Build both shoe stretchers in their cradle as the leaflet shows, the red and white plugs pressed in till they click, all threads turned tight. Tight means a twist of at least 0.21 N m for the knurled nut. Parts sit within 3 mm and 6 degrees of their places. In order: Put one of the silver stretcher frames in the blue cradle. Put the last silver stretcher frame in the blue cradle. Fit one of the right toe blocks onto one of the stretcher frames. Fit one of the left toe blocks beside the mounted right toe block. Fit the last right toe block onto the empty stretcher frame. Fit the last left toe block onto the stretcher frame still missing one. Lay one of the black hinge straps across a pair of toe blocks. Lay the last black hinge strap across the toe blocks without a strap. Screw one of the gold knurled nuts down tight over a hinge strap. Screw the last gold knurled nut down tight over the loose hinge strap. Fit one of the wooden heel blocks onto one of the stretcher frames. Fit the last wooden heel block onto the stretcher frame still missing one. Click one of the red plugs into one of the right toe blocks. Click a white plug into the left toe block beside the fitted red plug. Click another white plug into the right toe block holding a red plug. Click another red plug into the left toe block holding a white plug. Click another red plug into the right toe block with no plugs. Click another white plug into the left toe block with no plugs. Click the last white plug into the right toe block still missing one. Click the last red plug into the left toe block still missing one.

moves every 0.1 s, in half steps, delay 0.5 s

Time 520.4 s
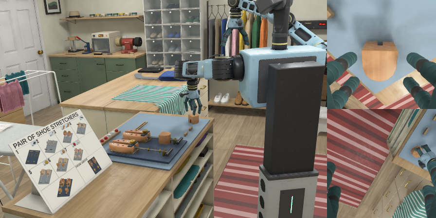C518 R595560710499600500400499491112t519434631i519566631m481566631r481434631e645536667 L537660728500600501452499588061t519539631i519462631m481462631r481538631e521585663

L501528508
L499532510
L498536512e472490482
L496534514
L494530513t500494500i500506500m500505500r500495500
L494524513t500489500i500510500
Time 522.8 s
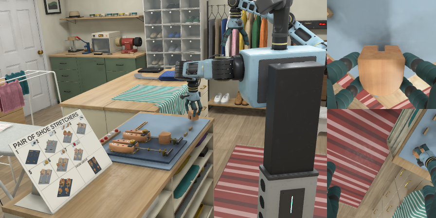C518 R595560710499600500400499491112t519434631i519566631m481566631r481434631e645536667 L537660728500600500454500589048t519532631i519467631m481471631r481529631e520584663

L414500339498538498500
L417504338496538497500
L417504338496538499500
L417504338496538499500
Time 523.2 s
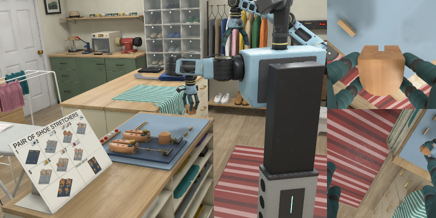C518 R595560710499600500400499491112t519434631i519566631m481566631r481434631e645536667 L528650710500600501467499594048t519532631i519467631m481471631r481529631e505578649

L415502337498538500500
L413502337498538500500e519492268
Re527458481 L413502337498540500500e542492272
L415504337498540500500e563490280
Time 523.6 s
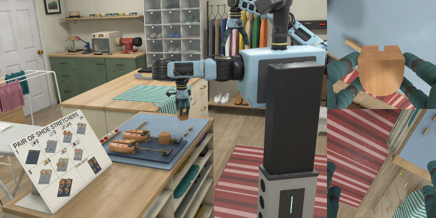C518 R595560710499600500400499491112t519434631i519566631m481566631r481434631e645536667 L514650684500600501487499599048t519532631i519467631m481471631r481529631e493576623

L414504339498540500500e584484293
L414504339498538500500e597478313
L415504337498538500500e609476329
L416506342498536500500e610474353
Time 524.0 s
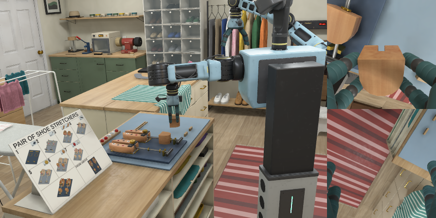C518 R595560710499600500400499491112t519434631i519566631m481566631r481434631e644537667 L501649658500600502507498600048t519532631i519467631m481471631r481529631e492575595

L431518368498530500500e596478386
L448532404498522500500e573488421
L471538446498514500500
L485536476
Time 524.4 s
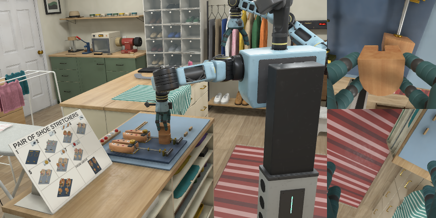C518 R595560710499600500400499491112t519434631i519566631m481566631r481434631e645536667 L488650633501600501528498596048t519532631i519467631m481471631r481529631e502573571

L495526493
hold
hold
hold
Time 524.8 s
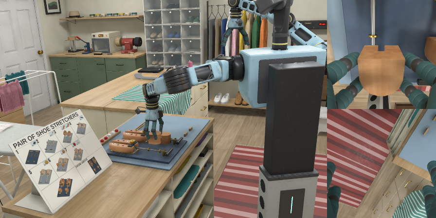C518 R595560709499600500400499491112t519434631i519566631m481566631r481434631e644537667 L481653618502600501539498592048t519532631i519467631m481471631r481529631e510572560

hold
L500502502
L499502504500500502500
L499504504501500508500
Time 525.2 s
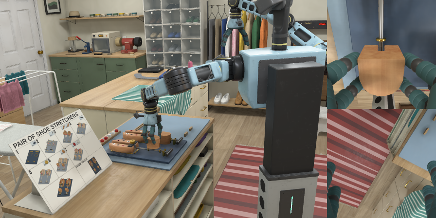C518 R595560710499600500400499491112t519434631i519566631m481566631r481434631e644537667 L480656617502600501540499592048t519532631i519467631m481471631r481529631e510572560

L501506506504500513500e539480463
L503508504506500517500e541468461
L508508503508500519500e543466463
L508510501e539464467
L506514503e532468472
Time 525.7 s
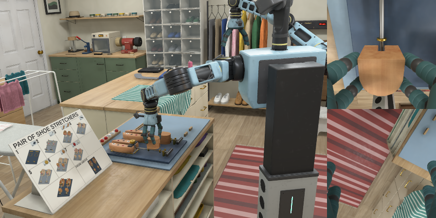C518 R595560710499600500400499491112t519434631i519566631m481566631r481434631e644537667 L480656617501600501540499592048t519532631i519467631m481471631r481529631e510572560

L506514503e527470477
L504516503e525472479
L501516504497500492500
L497516506494500485500
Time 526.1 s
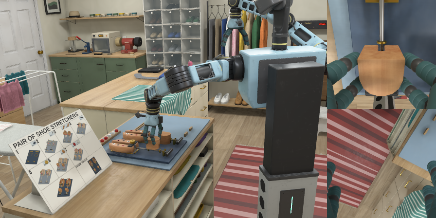C518 R595560710499600501400499491112t519434631i519566631m481566631r481434631e645536667 L480657617491600504540500592048t519532631i519467631m481471631r481529631e512568559

L493516507492500481500
L493516507492500483500
L495512505494500487500
hold
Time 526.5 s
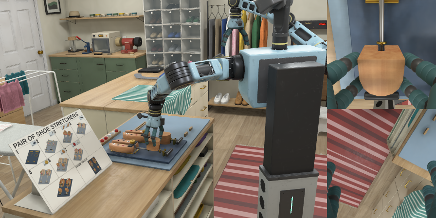C518 R595560710499600501400499491112t519434631i519566631m481566631r481434631e645536667 L480659617490599505540500592048t519532631i519467631m481471631r481529631e510566560

L499504504
hold
hold
hold
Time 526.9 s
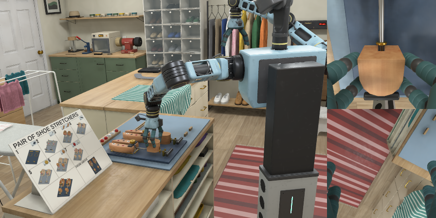C518 R595560710499600501400499491112t519434631i519566631m481566631r481434631e645536667 L480661617499600501540499592048t519532631i519467631m481471631r481529631e507567564

hold
hold
L499502504
L497502504
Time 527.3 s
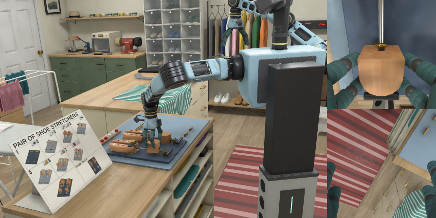C518 R595560710499600501400499491112t519434631i519566631m481566631r481434631e645536667 L479661617501600500540499592048t519532631i519467631m481471631r481529631e506567565

L497502506
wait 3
L497514504500500502500
R491494519 L499524504
L499528504
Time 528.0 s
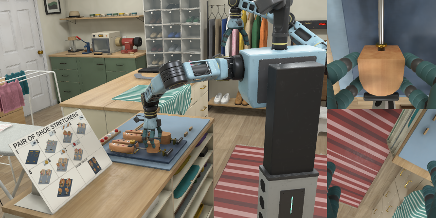C518 R595560710499600501400499491112t519434631i519566631m481566631r481434631e645536667 L479661618501600500540500592048t519532631i519467631m481471631r481529631e506567566

L497528504t500491499i500516497m500514497r500486497
L497520506t500497499i500505499m500505499r500495499
Lt500501500i500499500m500499500r500501500
Lt500503500i500497500m500497500r500503500
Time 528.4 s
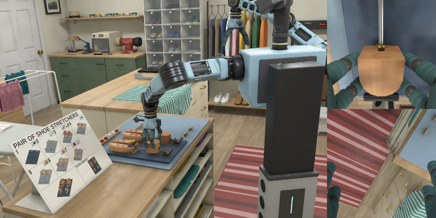C518 R595560710499600501400499491112t519434631i519566631m481566631r481434631e645536667 L479662618501600500540500592048t519532631i519467631m481471631r481529631e505567566

Lt500505500i500495500m500495500r500505500
Lt500506500i500495500m500492500r500508500
Lt500503500i500497500
Li500499500m500496500r500504500
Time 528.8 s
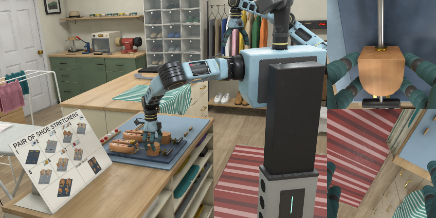C518 R595560710499600501400499491112t519434631i519566631m481566631r481434631e644536667 L479665618501600500540500592051t519533631i519466631m481470631r481530631e504568567

Lm500499500
L502502502
L502500502
R491494519500500500500 L502490502
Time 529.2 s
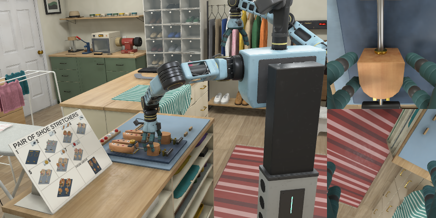C518 R595560710499600500400499491112t519434631i519566631m481566631r481434631e645536667 L478666618500600500540500592061t519539631i519461631m481462631r481537631e504568567

R491494519 L502476502
L502456502e543480451
L501436504e547478448
L501414504e556472441
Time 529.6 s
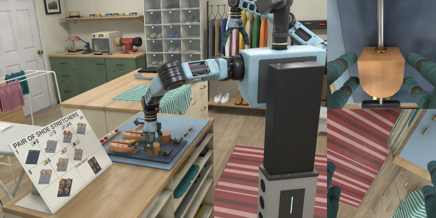C518 R595560710499600501400499491112t519434631i519566631m481566631r481434631e645536667 L479665618500600500540500592061t519539631i519461631m481462631r481538631e504568567

R492494517 L501396504e560468439
L500388502e562468442
L500392502e559470447
L501422504
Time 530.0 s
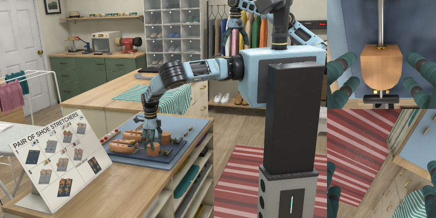C518 R595560710499600501400499491112t519434631i519566631m481566631r481434631e645537667 L479658618500600500540500592061t519539631i519461631m481462631r481538631e506567565

L501456504
hold
hold
hold
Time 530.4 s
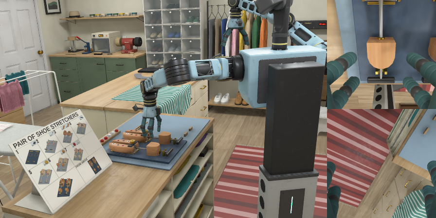C518 R595560710499600501400499491112t519434631i519566631m481566631r481434631e645536667 L479643618500600500540500592061t519539631i519461631m481462631r481538631e511563561

hold
hold
R494504517e531462482 L499510504e534506468
R492520517e531478482 L499526504e534522468
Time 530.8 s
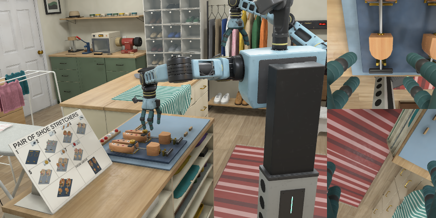C518 R595560710499600501400499491112t519434631i519566631m481566631r481434631e644537667 L479637618500600500540500592061t519539631i519461631m481462631r481538631e512561560

R492540517e533492482 L499546504e534538468
R492556517e537502483 L499564504e532548470
R492558517e535506482 L499566504e534550470
R494554517e533508482 L500562502e534548470
R494548515e527510479 L500554502e534546468
